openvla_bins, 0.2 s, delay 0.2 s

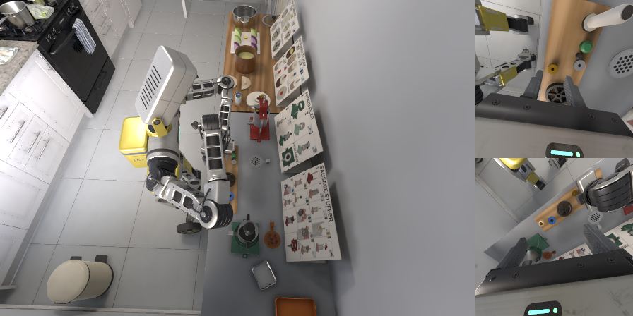R -93 -15 895, -3 47 88, 40 -80 45, 110. L -85 -3 1210, -4 48 88, 100 7 1, 42. Base. Camera 1161, 3 -48 -88

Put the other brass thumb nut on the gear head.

128 128 128 128 128 128 255 128 129 129 128 128 128 98 128 128 128
